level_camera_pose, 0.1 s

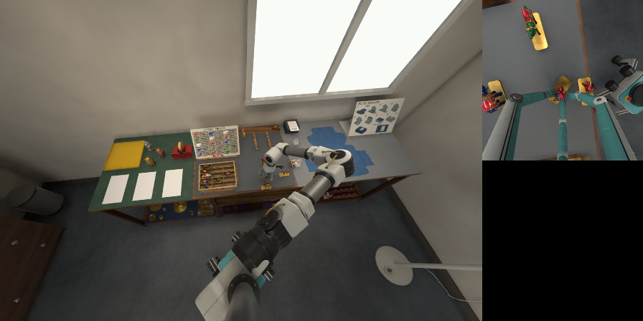R 183 1082 518, 1 100 0, -56 0 -83, 12, tips 0 -22 202, 6 4 200, -7 4 199. Base. Head -44 58. Camera 1140, 0 85 52, 100 0 0
R546771380501600500444500417012t500500500i500500500m500500500 B500500500 E500500

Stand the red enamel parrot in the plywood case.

R546764380500600500444500417000t500506499i496494498m504491498 E501500
